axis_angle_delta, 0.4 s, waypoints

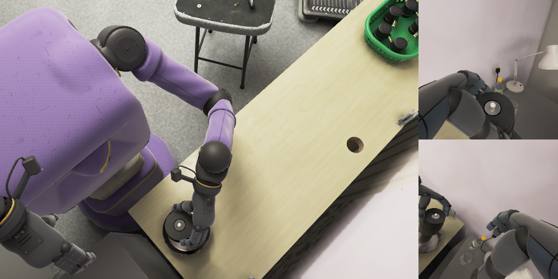R 378 -79 472, 0 0 -100, 100 0 0, 83, tips 17 -11 104, 26 92 107, 7 92 107. L 481 81 275, -23 -60 -77, -94 35 0, 66, tips 17 2 106, 26 -79 107, 7 -80 107. Camera 552 105 1066, -22 21 -95, 68 73 0

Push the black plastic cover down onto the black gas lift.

right position: 0.0 0.0 0.0; rotation: 0.12 -0.99 0.00 0.1
left position: 0.0 0.0 -3.6; rotation: -0.09 0.97 0.22 0.1; gripper: 5.1; thumb: 0.0 -2.6 0.0; index: 0.0 2.0 -0.2; middle: 0.0 1.1 0.0
